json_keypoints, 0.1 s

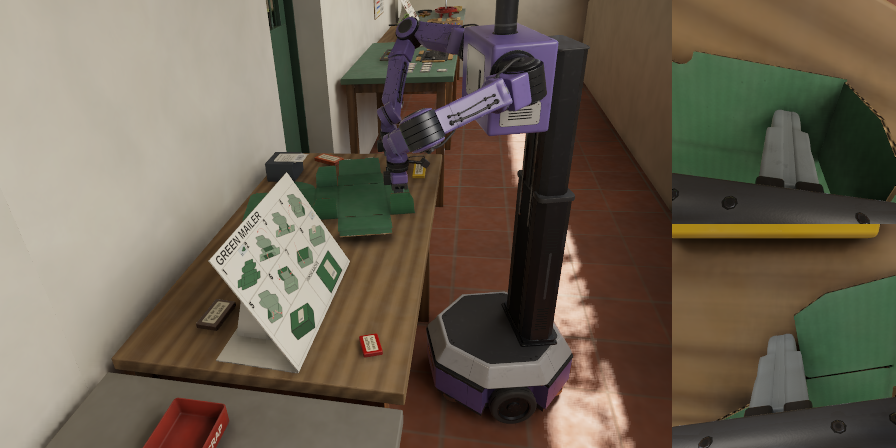R 360 -258 12, 0 0 -100, 1 100 0, 0. L 364 38 15, 0 0 -100, 1 100 0, 0. Base. Camera 516 1535 781, 3 -88 -48, -100 1 -8
{"right": {"points": [360.2, -257.8, 132.0, 360.2, -268.1, 12.1, 360.5, -248.1, 12.0]}, "left": {"points": [363.8, 37.9, 134.9, 364.2, 48.4, 14.9, 364.0, 28.4, 14.9]}, "base": [0.0, 0.0, 0.000]}

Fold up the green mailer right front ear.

{"right": {"points": [360.8, -248.6, 132.9, 360.8, -258.7, 12.9, 361.1, -238.7, 12.9]}, "left": {"points": [364.2, 38.8, 131.0, 364.2, 49.3, 11.0, 364.0, 29.3, 11.0]}}
